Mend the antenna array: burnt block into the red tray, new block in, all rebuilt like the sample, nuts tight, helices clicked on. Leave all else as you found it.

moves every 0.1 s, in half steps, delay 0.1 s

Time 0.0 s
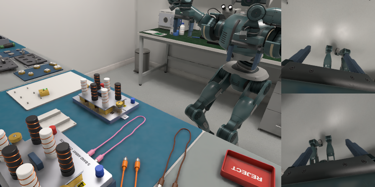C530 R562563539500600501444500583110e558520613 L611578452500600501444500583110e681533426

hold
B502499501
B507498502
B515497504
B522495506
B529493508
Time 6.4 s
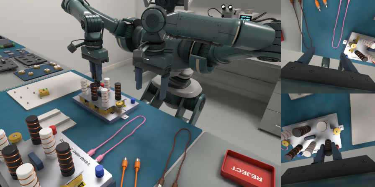C530 R456587431500600501424500565022e420522495 L506576382500600501424500566078e580530368

R469466536 L428484569e419464520
R454490555e481510570 L430484572e419470522
R443518567e477524581 L432492570e420478524
R438536570e476538585 L436512563e427488524
R441542568e480544584 L447538551
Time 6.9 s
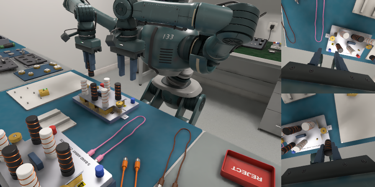C530 R446582442500600500424500565022e416524510 L486572401500600500424500566042e557521374

R445548567 L468566531
R451554560 L487582513
R466554541 L497572503
R483550521 L500550500
R494536509 L500524498
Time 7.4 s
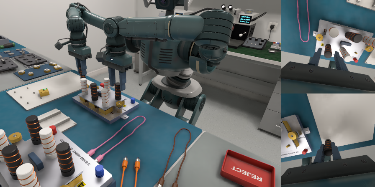C530 R433596458501600500424500565022e413537530 L478589410500600501425500566042e545527375

R498520501 L500508498
hold
L500500500
hold
hold
R500506500500500500520 L500498500500500500460
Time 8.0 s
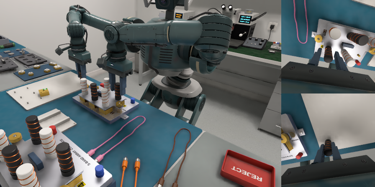C530 R432601459500600500424500565022e412539531 L479592409500600501425500566042e545528374

L500500500500500500460
L500500500500500500464
hold
hold
hold
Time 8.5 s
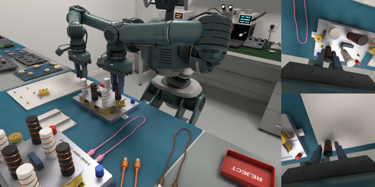C530 R432602459500600500424500565042e412540531 L478592409500600501425499566022e545528374

R500486500 L500492500
R500464500 L500482500
R501438496e509472498 L500464498e506480508
R504412491e512458493 L502448499
R510410474 L516458492
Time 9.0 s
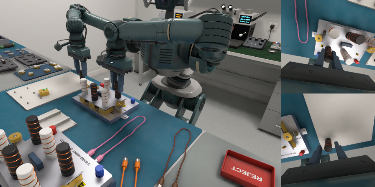C530 R432594459500600500424500565042e413537531 L478589409500600501424499566022e546526375

R519424447 L535460475
R527444422 L554476461
R532462409 L571506451
R533476405e523460403 L578528447e588524474
R535480404e529466404 L578536447e589526480
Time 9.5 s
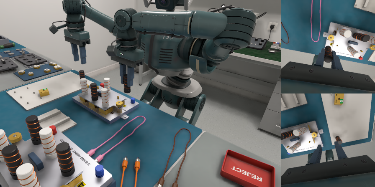C530 R437575443500600501424500565042e416524514 L490581401499600501425499566022e560525371

R532492409e528482410 L576538448e588532484
R529516414e524496417 L574542450e587540488
R521546437 L564552457e572540492
R512576468 L544564471e547536495
R502584490 L524560485
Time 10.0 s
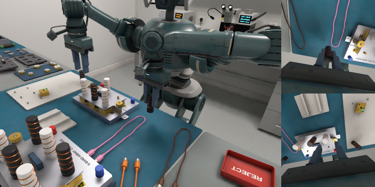C530 R445577420500600501424499565042e423520490 L510593387500600501424499566022e583535367

R499568498 L508544494500498500500
R500540500 L500526498
L500510502500500500500
hold
R498500500
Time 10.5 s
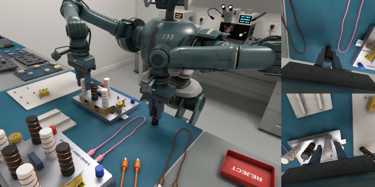C530 R446592418500600501424500565042e420526487 L513603385500600500424500565022e586540366

hold
R500500500500500500460 L500506500502500500520
R500500500500500500460
R500500500500500500462
hold
hold
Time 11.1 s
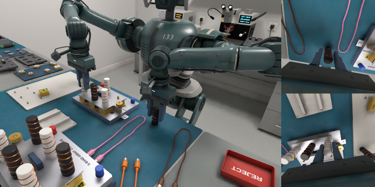C530 R446592418500600500424500565023e420526487 L513604385499600501424499565040e587540366

hold
R498492501 L500486500
R498480501 L500464500
R498462501 L500438500
R500456500 L500414500
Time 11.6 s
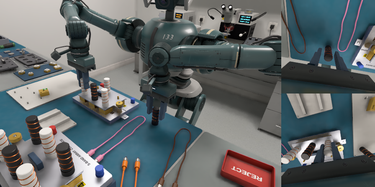C530 R446590418501600500424500565022e420526488 L513600385499600501424499565042e587539366

R492466508 L496402501e495460513
R477484527 L486402505e482454514
R457504551e478504557 L462416512e458454513
R440518570e471514577 L432442517e428456510
R432522578e471524588 L411468522
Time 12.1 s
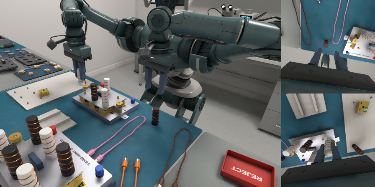C530 R441584424500600500424500565022e419524496 L509575386499600501424499565042e583529369

R429524582e475530589 L401486526
R439532574e481532580 L399496526
R451550558502500500500 L399500526
R469558536 L404512524500500500500
R486554515 L411532522
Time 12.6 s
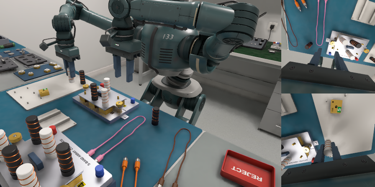C530 R424593444501600500424500565022e413533518 L483571393500600501424499565042e556522374

R499538504 L434558517
L465584508
R500502498 L487586501e486530490
R500502498 L496568499
L500540500
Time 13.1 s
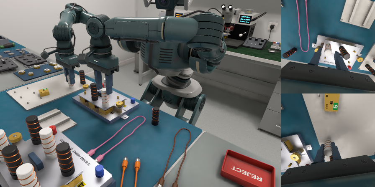C530 R423601447500600501424500565022e411536519 L468587397500600501424499565042e541528376

L500518500
L500504500
hold
hold
R500502498500500500520 L500498500500500500460
